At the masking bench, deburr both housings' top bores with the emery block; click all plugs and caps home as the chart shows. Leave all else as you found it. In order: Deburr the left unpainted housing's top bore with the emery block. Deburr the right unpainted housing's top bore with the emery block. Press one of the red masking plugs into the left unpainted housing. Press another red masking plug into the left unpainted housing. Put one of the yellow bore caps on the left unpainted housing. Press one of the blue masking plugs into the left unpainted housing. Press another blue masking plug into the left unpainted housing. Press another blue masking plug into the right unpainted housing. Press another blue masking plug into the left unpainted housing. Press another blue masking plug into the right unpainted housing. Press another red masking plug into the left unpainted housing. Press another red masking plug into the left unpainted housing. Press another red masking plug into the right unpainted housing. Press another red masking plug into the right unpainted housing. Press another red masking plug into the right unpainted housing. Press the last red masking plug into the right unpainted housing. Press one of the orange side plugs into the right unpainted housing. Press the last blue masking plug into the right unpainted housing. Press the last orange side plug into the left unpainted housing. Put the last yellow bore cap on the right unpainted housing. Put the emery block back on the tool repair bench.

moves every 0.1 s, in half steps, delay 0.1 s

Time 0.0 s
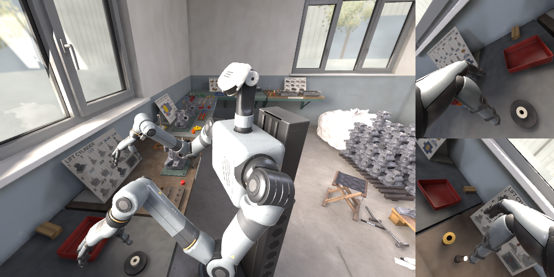C527 R394627434500600500404500471096t517487622i529606624m506607625r482607621e471640481 L418643333500600500596500529096t517513622i529394623m506393625r482393621e508653329

hold
R501490503500502500500 L506496490e504500486
R498476508500506500500 L514490473e507498465
R495452516500512500500e473468517 L527484448e517494438
R494432522500518500500e467438543 L539476428e524492430
R493416526500524500500e465416558 L546470416e527494448
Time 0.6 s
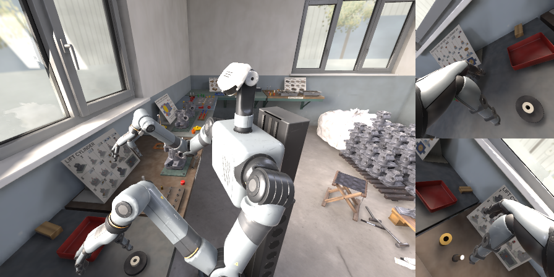C527 R393618437500600500402500479096t517487622i529606623m506607625r482607621e466633485 L423639323500600499596500529096t517513622i529394623m506393625r482393621e511651318

R494412529500528500500e467402557 L549468412
R493412531500528500500e475396553 L550470411
R492416528500524500500e486390550 L548468410
R494428522500520500500e495406539 L548468410
R495446516500514500500e499428525 L549468408
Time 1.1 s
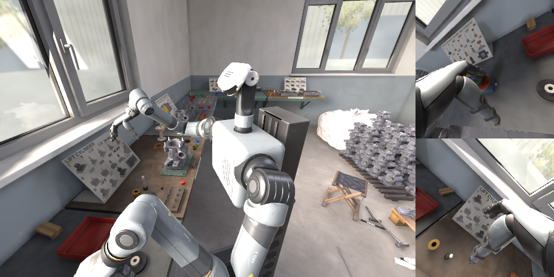C527 R391596445500600500400500503096t517487622i529606623m506607625r482607621e461606498 L437631299500600500596500529096t517513622i529394623m506393625r482393621e517650310

R498470511e502458513 L548468410
R499488506500502500500e505484508 L546468409e517480452
R499498502 L543466409e536468429
L543462409500500500500e553458417
L537456424e550450422
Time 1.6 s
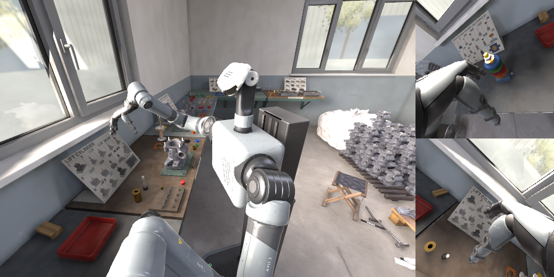C527 R391592446500600500400500506096t517487622i529606623m506607625r482607621e461600500 L449621274500600500596500529096t517513622i529394623m506393625r482393621e524643295

L525452447e537446431
L501444487e521440438
L479436527e509430440
L465436554e499420443
L459438571e493408446
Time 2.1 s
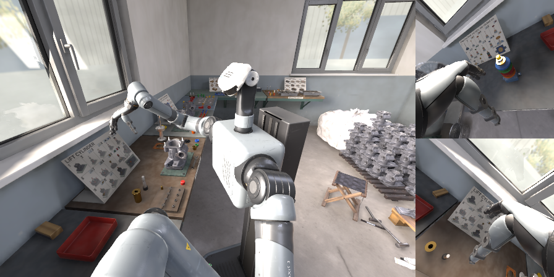C527 R391592446500600500400500506096t517487622i529606623m506607625r482607621e461600500 L448606274501600499596500529096t517513622i529394623m506393625r482393621e530626277

L457442579e490400452
L457446579e484396460
L462454566e483410473
L473466549e489430484
L484482530e492458493
